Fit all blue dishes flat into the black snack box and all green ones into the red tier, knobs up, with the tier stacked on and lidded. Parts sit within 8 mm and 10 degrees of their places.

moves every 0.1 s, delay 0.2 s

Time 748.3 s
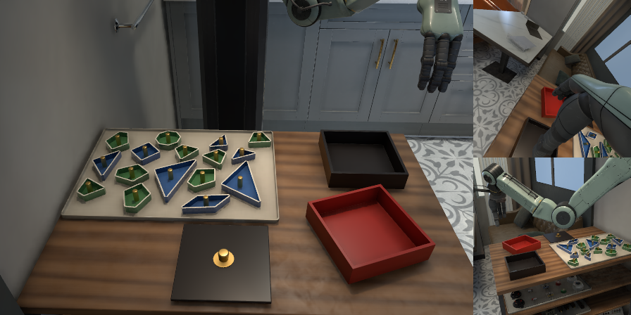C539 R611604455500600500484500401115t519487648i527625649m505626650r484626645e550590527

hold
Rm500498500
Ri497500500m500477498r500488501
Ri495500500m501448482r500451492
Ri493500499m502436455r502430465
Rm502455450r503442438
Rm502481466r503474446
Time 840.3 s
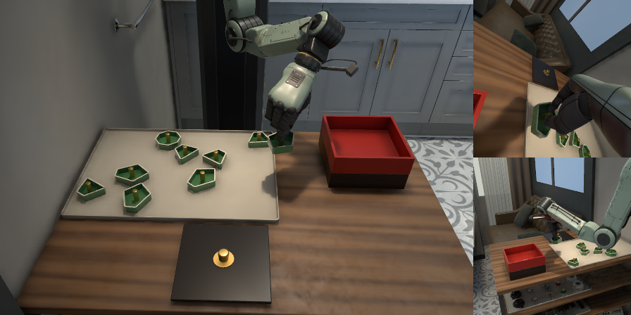C539 R534643450481598504443493418000t520542649i521570650m508554576r486551567e510615541

R551493497501506500500
R549494498500506500500
R545497500500505499500
R537500500500504499500
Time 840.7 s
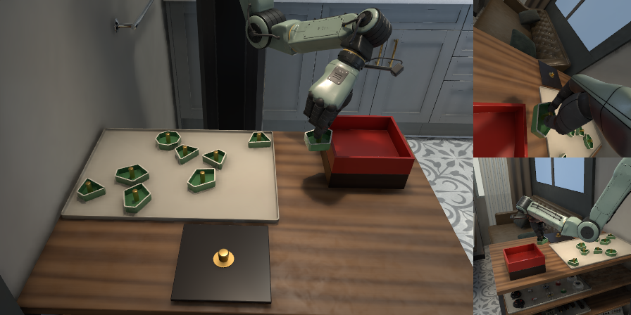C539 R555640448481598506436493423000t520542649i521570650m508554576r486551567e522609533

R529502500500503499500
R520504501500502499500
R511505501500501499500
R504503500
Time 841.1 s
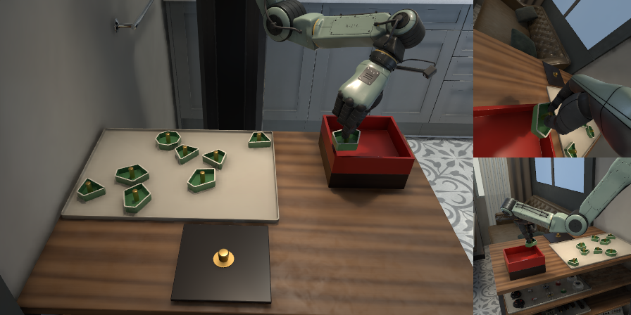C539 R571641449482598507432493427000t520542649i521570650m508554576r486551567e536600527

R501501500
hold
hold
R499501500500503500500
R499504500500506500500
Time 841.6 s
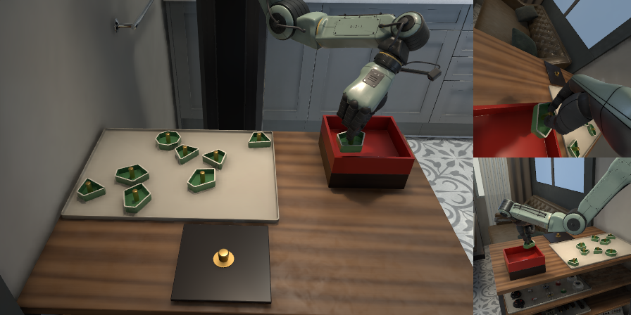C539 R572642449483598507431493428000t520542649i521570650m508554576r486551567e537599527

R500507500
R500509500
R499511499
R498513499
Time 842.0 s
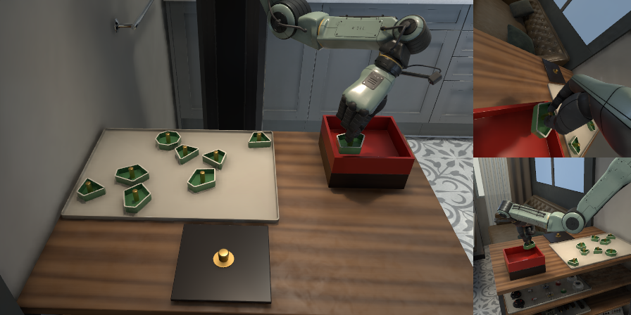C539 R572645449483598508428493431000t520542649i521570650m508554576r486551567e537598526

R499513499
R499511499
R499510499
R499509500
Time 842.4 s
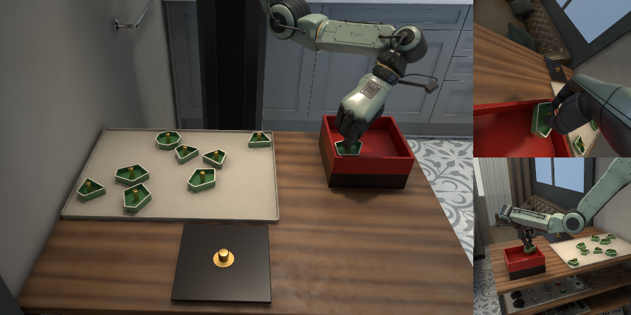C539 R572650448483598508428493431000t520542649i521570650m508554576r486551567e537599526

R499508499
R499507499t501506499i501495499r500501500
R500504500t500502500i500498500r500501500
R500502500t500499500i500501500r500499500
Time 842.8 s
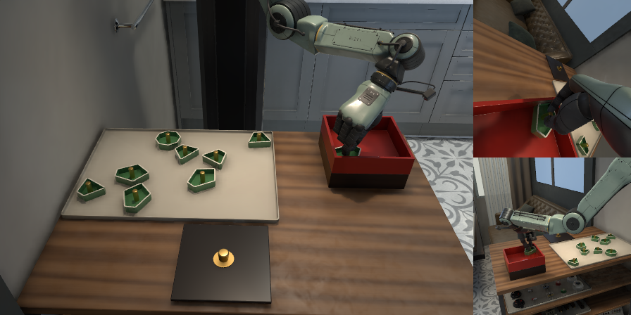C539 R571655448483598508428493431000t520542649i521570650m508554576r486551567e537599526

R500502500r500499500
Rt500499499i500501499
Rt500499500
Rt500497500i499503500
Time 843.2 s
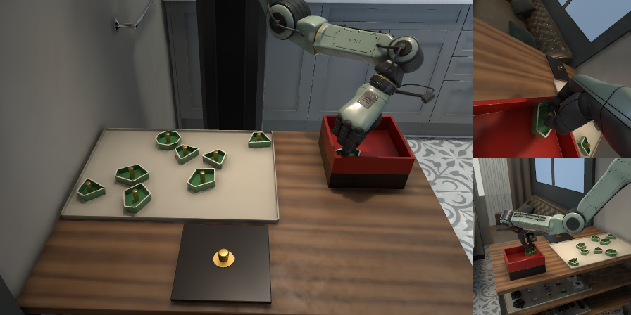C539 R571656448483598508428493431002t519541649i521571650m508554576r486551567e537599526

R500498500t500497500
R500491500m500500502r500499502
R498484501i500501500m500499506r500499506
R492477502498502499500t501497500i500503500m500499509r500497507
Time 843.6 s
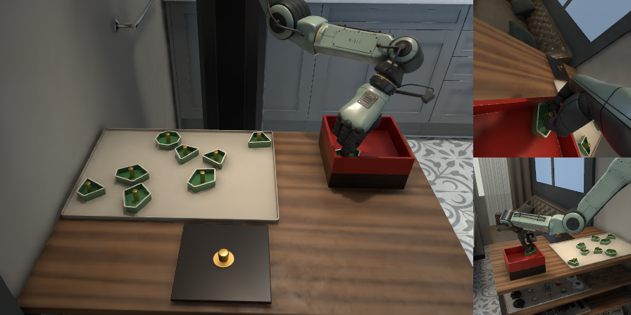C539 R571654448483598508428493431006t519538648i521574650m508554576r486550568e537599526

R483475504497504498500m500501506r500499507
R471486511495506496500t500498500m500500503r500500506
R462499517494507495500m499500503
R457506523494507495500m499500503r500500503
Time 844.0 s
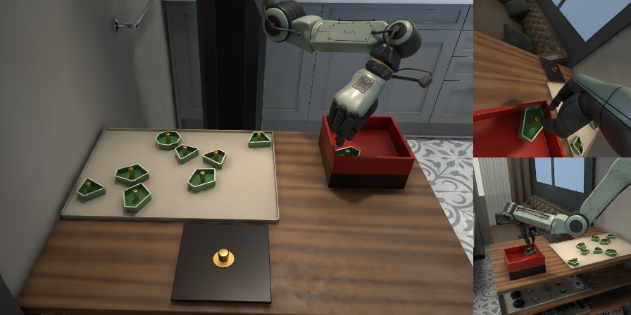C539 R566645449486599505425493434010t520536648i521577650m508553584r487548576e534601528

R455509527493507495500m500500503
R455510531493507496500m500500503
R456510534494507496500
R457510536495506497500m500500502
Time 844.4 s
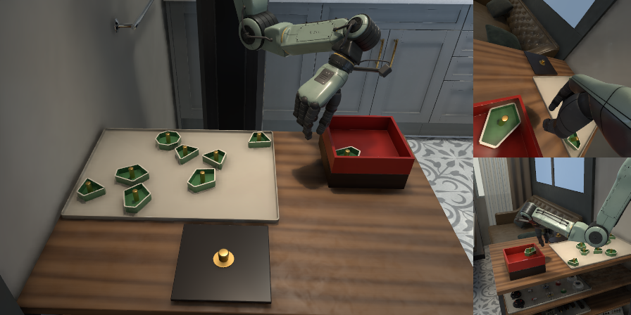C539 R545648461496600494417493444010t519535648i521577650m508553588r487548580e513616545

R458511536495505498500
R461513535495505498500
R465514534496505498500
R471514529497504498500
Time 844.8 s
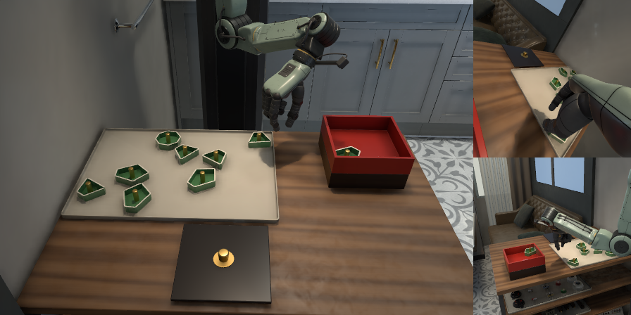C539 R527653476500599486413493452010t519535648i521577650m508552590r487548580e495621564

R477515523497503499500
R486514514
R494513506
R498509502
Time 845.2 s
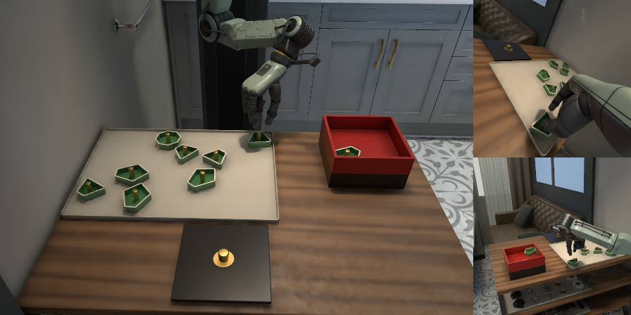C539 R518659486502598481410493456010t519535648i521577650m508552590r487548580e485621574

hold
hold
R500501500
R500507500
R500512500
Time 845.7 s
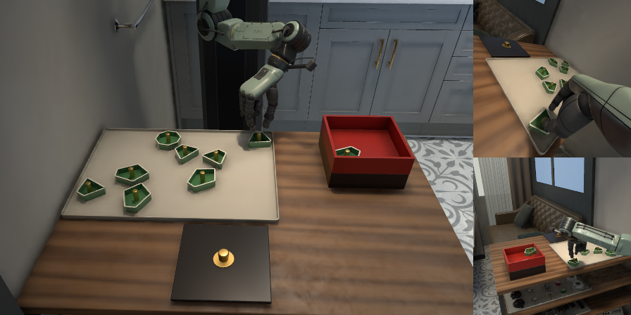C539 R517662487502598482410493456010t519535648i521577650m508552590r487548580e482620576

R500513500
R500512500t500501500i500498500
R500508500t500504500i500495500
R500504500i500495500
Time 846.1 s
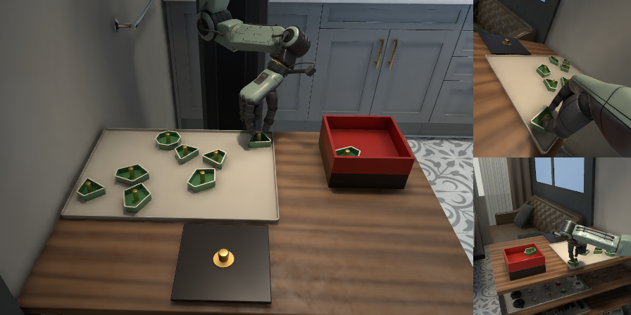C539 R517667487501598482410493456010t519535648i521577650m508552590r487548580e482620577

Rt500504500i500495500
Rt500504500i501495500
R500500500i501495500
Rt500504500
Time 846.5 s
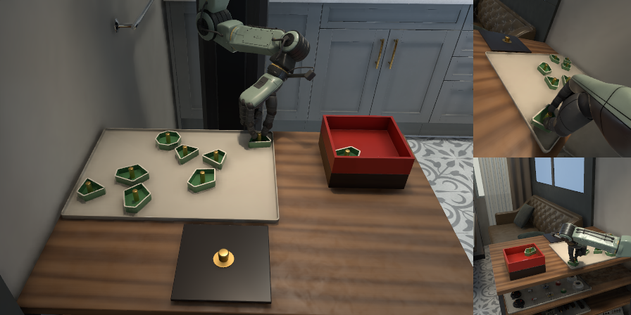C539 R517668487502598482410493456003t520540648i521571650m508552590r487548580e482620577

Rt500502499i500496498m500500499
R500499500t501506498i501493497m500500496r500500497
R500492500i501492497r500500496
R500483500t501507498i501493498m500500496
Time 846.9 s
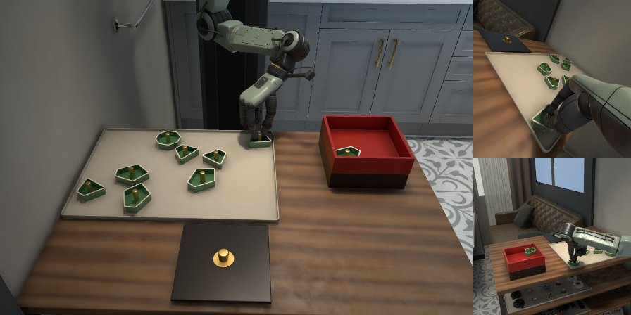C539 R517668487502598482410493456001t520541649i521569650m508553589r487548580e482620577

R500472500m500500496r500500497
R502463498m500500496r500500497
R511463489500501500500m500500496r500500497
R521469479m500500496r500501497
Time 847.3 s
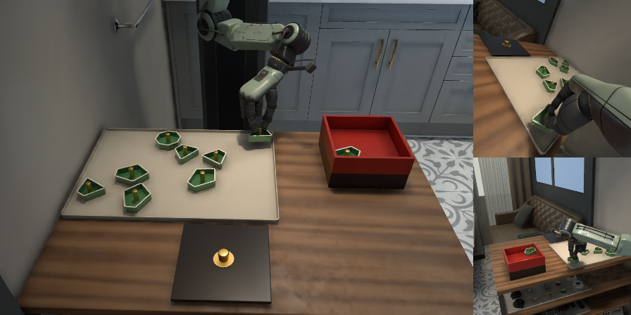C539 R517661487502598482410493456000t520541648i522569650m508553584r487548575e483621576

R531478470500501500500m500500496r500501497
R537485465500501500500
R539489464500501500500m500501497r500501497
R539491465500501500500
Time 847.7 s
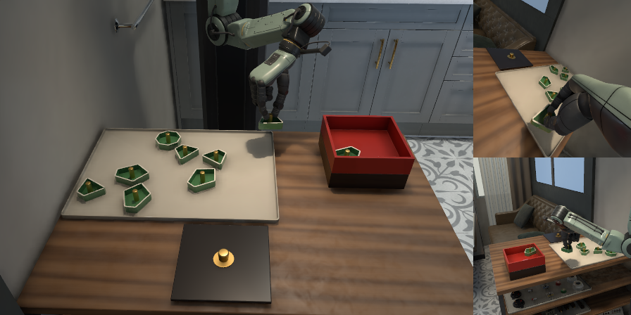C539 R527647477502598481410494457000t520541648i522569650m508553578r487549571e498620561

R540492466500501500500
R541493467500501499500r500502499
R542494468500501499500
R544494469499502500500
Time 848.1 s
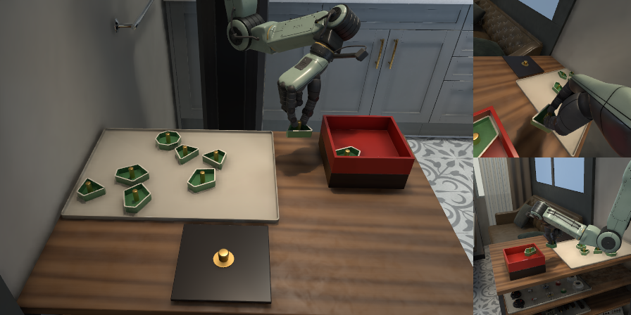C539 R545643461501598482409493459001t520541648i522569650m508554576r487550568e515615544

R545493472499502500500
R546492475500501499500
R546492482500502499500
R544493489499502499500
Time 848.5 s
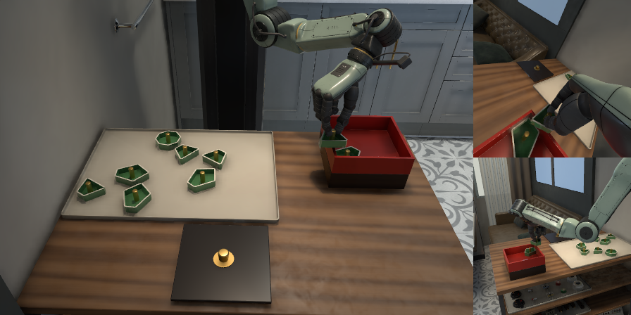C539 R565640448499598482408492462001t520541648i522569650m508554576r487552568e532603530

R537498499499502499500
R528504507500502499500
R516508508
R506509505
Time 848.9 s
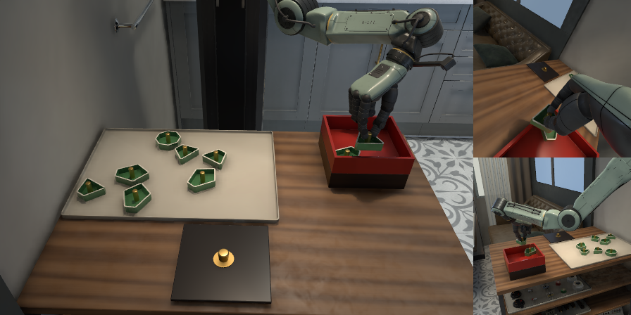C539 R583639444499598481406492466001t520541648i522569650m508554576r487552568e545592524

R501506502
R500502500500500499500
hold
hold
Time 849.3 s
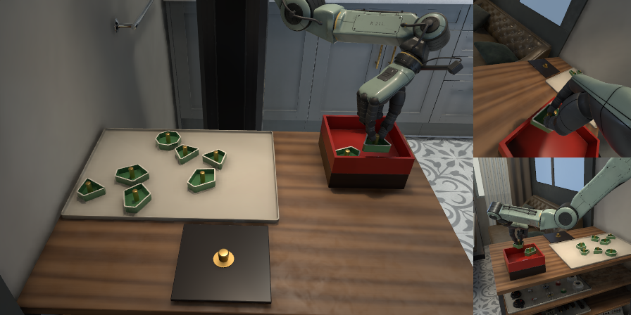C539 R585642446499598482406493466001t520541648i522569650m508554576r487552568e546592525

R499501501501500499500
R499504501
R499507500501499499500
R499510500
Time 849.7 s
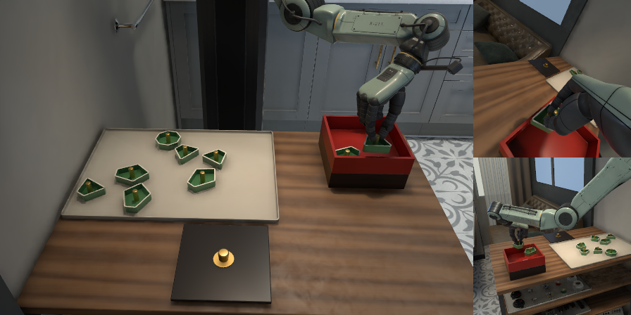C539 R585642446501598482406494466001t520541648i522569650m508554576r487552568e545593525

R499512499
R500513498
R500513498
R499511499
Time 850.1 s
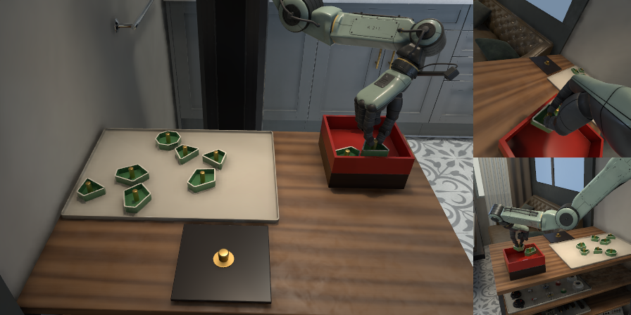C539 R585647446501599483406495465001t520541648i522569650m508554576r487552568e545593524

R498510500
R497509500
R497508500
R498507500t501506499i501495499
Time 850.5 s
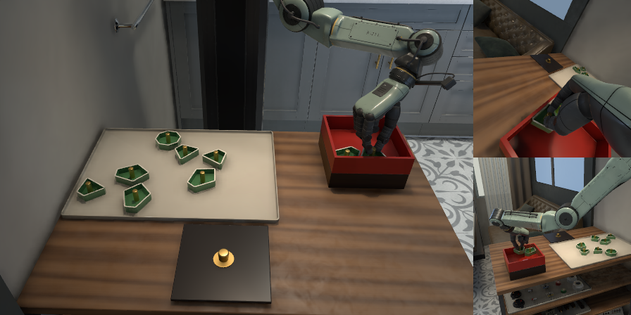C539 R585652446501599483406495465001t520541648i522569650m508554576r487552568e545593524

R499505500t500502500i500498500
R500503500t500499500i500500499
Ri500500499
Rt500499500i500501500
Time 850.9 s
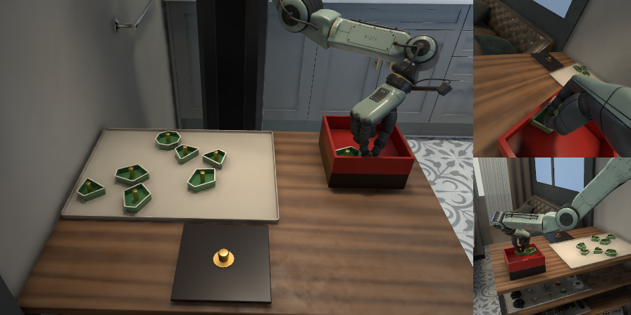C539 R584655446501599483406495465001t520541649i521569651m508554576r487552568e544593524

Rt500499500i500501500
Rt500497500i499503500
hold
Rm500500501r500500501
Ri500501500
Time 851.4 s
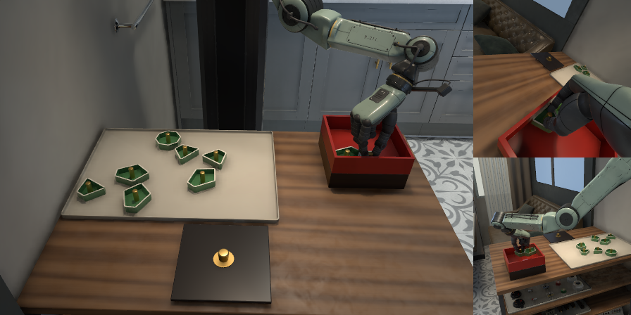C539 R584655446501599483406495465005t519538649i521572650m508554576r487552568e544593524

R500498500
R500491500
R497482500t500498500i499503500m500500502r500498503
R489476500500498500500i499504500m500497505r500497507
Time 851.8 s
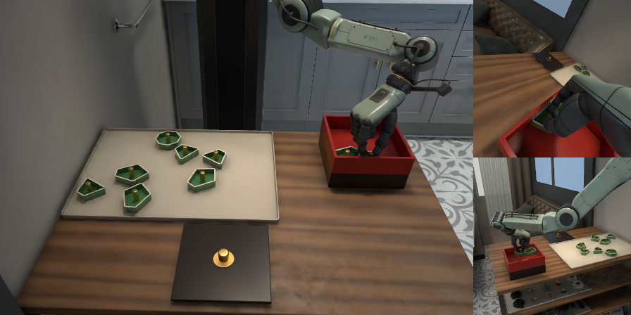C539 R584654446501599483406495465007t519537649i521573650m508554577r487552569e544593524

R479476500500496500500m500497506r500497508
R467483500500493500500m500500504r500499506
R459492501500491501500m500500503r500500504
R452499501500490501500m500500503
